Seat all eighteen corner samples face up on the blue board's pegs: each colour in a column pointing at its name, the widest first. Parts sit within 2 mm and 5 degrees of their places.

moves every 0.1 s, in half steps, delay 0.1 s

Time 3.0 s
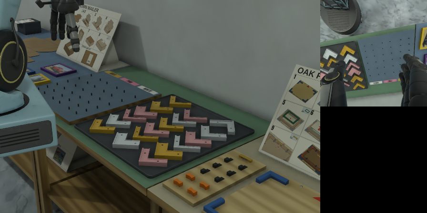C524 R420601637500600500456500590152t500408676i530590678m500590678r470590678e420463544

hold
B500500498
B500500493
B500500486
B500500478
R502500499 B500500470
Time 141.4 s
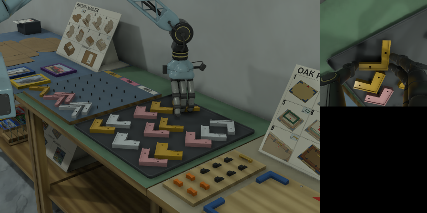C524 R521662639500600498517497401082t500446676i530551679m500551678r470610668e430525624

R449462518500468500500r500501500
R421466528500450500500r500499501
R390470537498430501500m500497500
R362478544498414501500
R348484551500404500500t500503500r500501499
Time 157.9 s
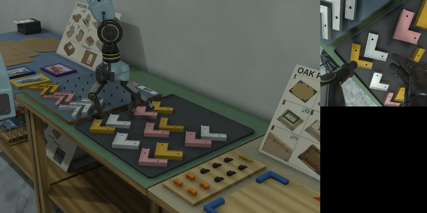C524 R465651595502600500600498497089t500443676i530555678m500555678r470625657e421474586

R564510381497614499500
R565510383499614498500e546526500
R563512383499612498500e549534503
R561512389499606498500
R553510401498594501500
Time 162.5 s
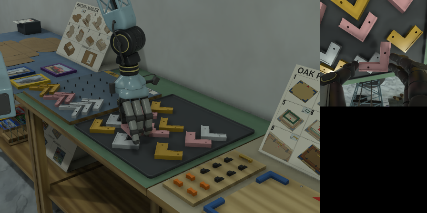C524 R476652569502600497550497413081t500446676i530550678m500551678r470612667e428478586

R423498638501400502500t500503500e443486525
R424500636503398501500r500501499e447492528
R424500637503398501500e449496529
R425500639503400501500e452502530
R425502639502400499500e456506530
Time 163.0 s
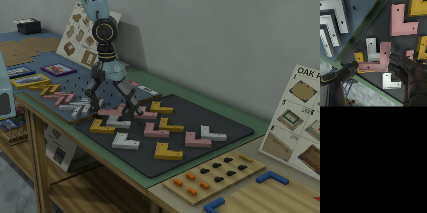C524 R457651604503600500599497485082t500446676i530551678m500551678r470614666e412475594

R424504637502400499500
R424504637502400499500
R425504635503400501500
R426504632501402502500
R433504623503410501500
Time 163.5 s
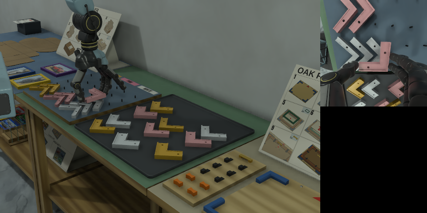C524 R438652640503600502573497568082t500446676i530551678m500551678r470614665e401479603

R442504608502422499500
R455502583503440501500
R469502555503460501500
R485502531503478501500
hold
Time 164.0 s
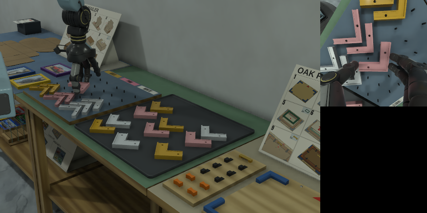C524 R425653664500600503519497598082t500446676i530551678m500551678r470614665e398484610

R499498503
hold
R502498499500500500500
R501500497
hold
hold
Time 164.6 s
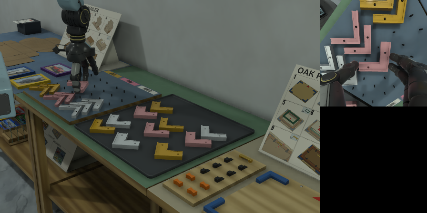C524 R424653666500600504515496599082t500446676i530551678m500551678r470614665e399484610

hold
R495506493499498498500
R490514487497498499500
R488518483497498497500
R492518486
R494516492497500499500
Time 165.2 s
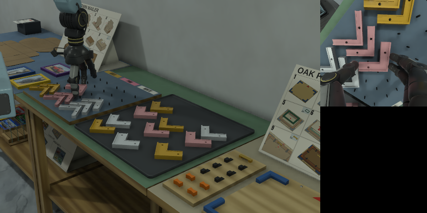C524 R423656663502600502514498599082t500446676i530551678m500551678r470614665e397485611

R497514497
R500512500
R500512500
R500512500
R500512500
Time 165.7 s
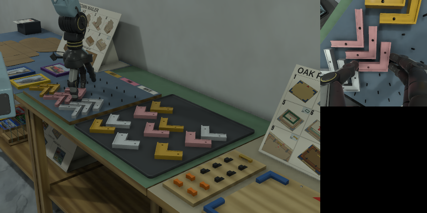C524 R422659663502600501514499599082t500446676i530551678m500551678r470614665e397488614

R500508500
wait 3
R500502500t500502500m500498500
Rt500501500i500499500m500499500
Rt500499500i500501500m500501500
Rt500499500
R499500498t500498500i500502500m500501500
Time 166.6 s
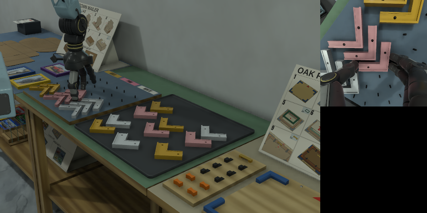C524 R422661663502600501514499599083t500446676i530551678m500552678r470614665e397489615

R499496498i500502500m500502500
R499484498t500496500i500504500m500503500
R502472499t500497500i500503500
R512464493500510500500t500499500r500505496
R523464483500524500500r500508494
R546468469500546500500r500508494e492478482
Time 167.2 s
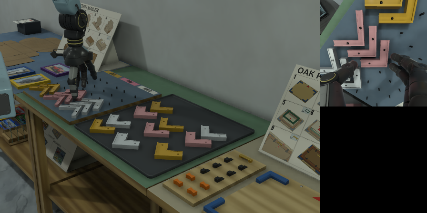C524 R423656662502600501519498598089t500443676i530555678m500555678r470617664e397486612

R565476454500568500500r500505495
R583486440500588500500
R596496430497602499500r500502498
R607500425497610499500r500505496
R609502424499614498500
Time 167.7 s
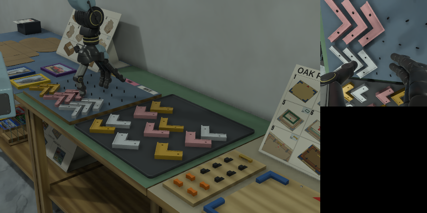C524 R442651648502600499578499563089t500443676i530555678m500555678r470620661e398482608

R610502422499614498500r500503497
R609502420499614498500
R608506423499614498500e529530518
R608510423499614498500e532538523
R610510422499614498500e537544525
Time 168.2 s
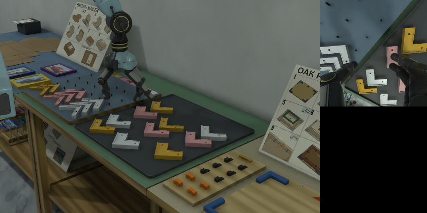C524 R470652629501600497594498466089t500443676i530555678m500555678r470624657e406487610

R610510422499614498500
R607512425498612496500
R603512427498608496500
R591510434500596496500
R578508442501580497500
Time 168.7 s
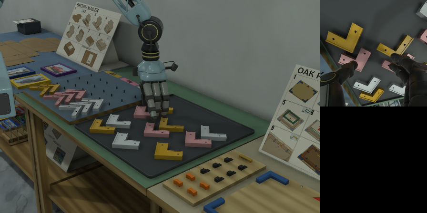C524 R496655610499600496524497403089t500443676i530555678m500555678r470624657e417499616

R554508459501558497500e530536509
R535506476499538498500
R517502488499518498500
hold
hold
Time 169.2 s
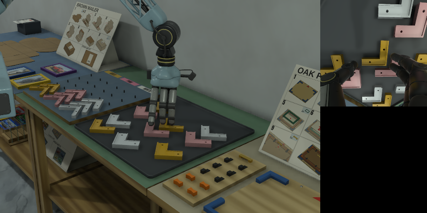C524 R507656602499600497485497401089t500443676i530555678m500555678r470624657e424508618

hold
hold
R502514499500500500500
R502526499500502500500
R502532499
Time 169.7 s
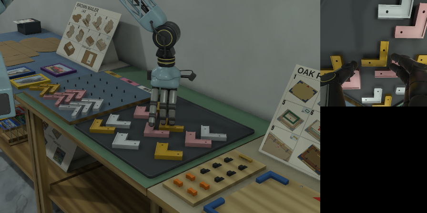C524 R507658602500600497485497401089t500443676i530555678m500555678r470624657e425508618

R500526500
R499520498
R501516497
R500512500
R500508500
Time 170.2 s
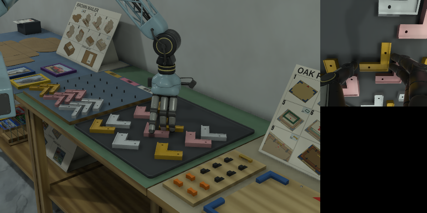C524 R507664602500600497484497401089t500443676i530555678m500555678r470624657e428512618

hold
hold
Rt500504500i500496500m500496500
Rt500503500i500498500m500498500r500499501
Rt500507500i500495500m500495500r500495504
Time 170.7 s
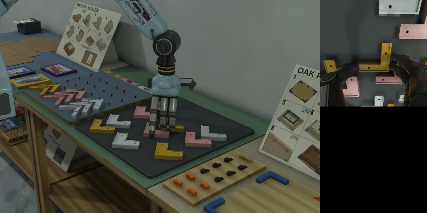C524 R507664602500600498484498401087t500444675i530553678m500553678r470624657e429512618

Rt500511500i500493500m500493500r500493506
Rt500512500i500492500m500492500r500492506
Rt500511500i500493500m500492500r500492506
Rt500509500i500495500m500494500r500492506
Rt500507500i500497500m500496500r500492505
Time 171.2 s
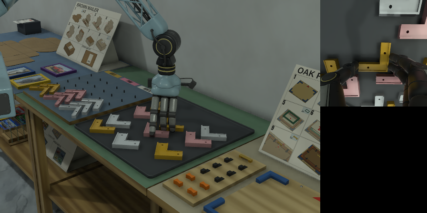C524 R507664602500600498484498401081t500446676i530549678m500550678r470614665e429511618

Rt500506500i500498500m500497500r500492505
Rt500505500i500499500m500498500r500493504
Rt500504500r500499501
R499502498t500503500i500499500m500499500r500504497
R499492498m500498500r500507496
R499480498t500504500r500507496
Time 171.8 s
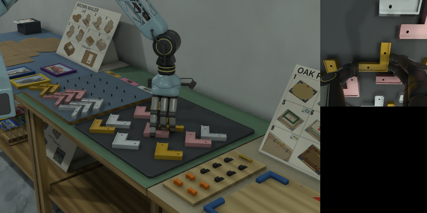C524 R507664602500600498484498401082t500446676i530550678m500551678r470607670e429511618

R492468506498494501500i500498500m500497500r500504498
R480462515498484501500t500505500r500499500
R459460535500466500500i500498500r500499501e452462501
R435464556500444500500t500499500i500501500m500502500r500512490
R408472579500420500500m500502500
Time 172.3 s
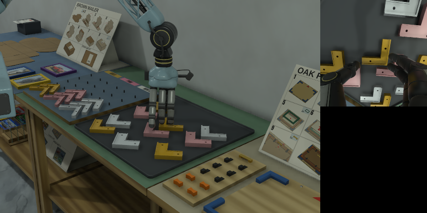C524 R503657605500600497496497400076t500450676i530549678m500549678r470612667e422506617

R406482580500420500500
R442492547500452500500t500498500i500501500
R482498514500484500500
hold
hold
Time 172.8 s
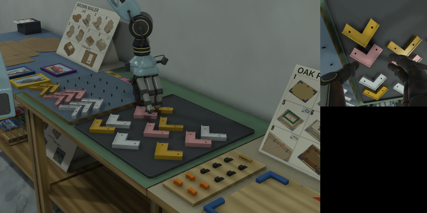C524 R487652619502600497543497410079t500448676i530550678m500550678r470624657e410496616

hold
R502502490500506500500t500498500i500502500m500502500
R506504478500512500500t500495500i500505500m500505500
R512506458500524500500
R518508442500536500500
